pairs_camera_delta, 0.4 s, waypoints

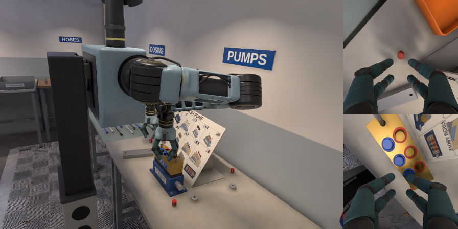R -28 170 879, -4 94 33, 99 7 -8, 19, tips 19 -19 131, 19 17 129, -19 19 131, -19 -19 131. L -133 126 1293, -6 94 33, 98 11 -16, 28, tips 19 22 131, 19 -22 131, -19 -22 131, -19 22 131. Base. Camera 1410, 5 -94 -32

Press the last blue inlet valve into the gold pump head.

R: position x=-1 y=+13 z=+4 rotation rx=-0.6 ry=-0.3 rz=+0.5 grip=+4 thumb thumb_x=+0 thumb_y=+0 thumb_z=+0 index index_x=+0 index_y=+4 index_z=+4 middle middle_x=+0 middle_y=+0 middle_z=+0 ring ring_x=+0 ring_y=+0 ring_z=+0 | L: position x=+1 y=+0 z=+0 thumb thumb_x=+0 thumb_y=+0 thumb_z=+0 index index_x=+0 index_y=+0 index_z=+0 middle middle_x=+0 middle_y=+0 middle_z=+0 ring ring_x=+0 ring_y=+0 ring_z=+0 | base forward=+0 left=+0 turn_left=+0.0
